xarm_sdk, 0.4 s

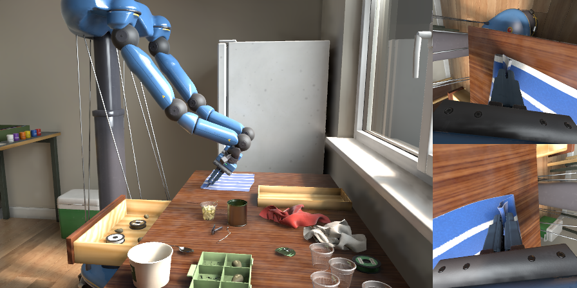R 432 -143 781, -61 1 -80, -80 1 61, 8. L 433 93 782, -60 0 -80, 80 -1 -60, 2. Base. Camera 715 -1664 1215, -17 97 -17, 99 17 0
right.set_servo_cartesian([431.7, -142.9, 781.2, 142.7, 0.0, -90.6])
right.set_gripper_position(74)
left.set_servo_cartesian([433.1, 92.7, 781.7, -142.9, 0.3, 89.4])
left.set_gripper_position(21)
base.move(0.0, 0.0, 0.0)

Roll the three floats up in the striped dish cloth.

right.set_servo_cartesian([435.1, -142.6, 777.8, 142.7, 0.0, -90.6])
right.set_gripper_position(219)
left.set_servo_cartesian([437.4, 92.7, 778.4, -143.0, 0.3, 89.3])
left.set_gripper_position(220)
base.move(-0.2, 0.0, 0.0)
